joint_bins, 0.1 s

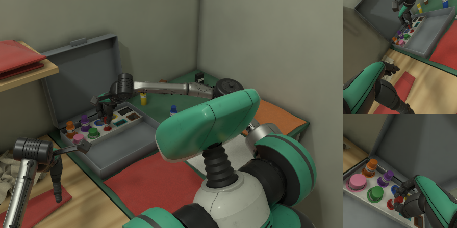R joints 131 20 -90 76 -114 74 -121, 737 -14 70, 8 1 -100, 100 2 8, 9, tips 14 35 124, 24 58 125, 6 61 125, -10 43 56, -22 42 51. L joints 109 85 -45 125 100 -85 19, 491 273 131, -1 0 -100, -92 40 1, 96, tips 15 12 123, 21 -106 124, 4 -106 125, -13 -107 122, -28 -104 102. Torso joints 29. Base. Camera -194 457 789, 63 -53 -56, -64 -77 0

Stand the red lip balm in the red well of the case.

128 128 128 128 128 128 128 0 128 128 128 128 128 128 128 128 128 128 128 128 128 128 128 128 128 128 128 128 128 128 255 128 128 128 128 128 128 128 128 128 128 128 128 128 128 128 128 128 128 128
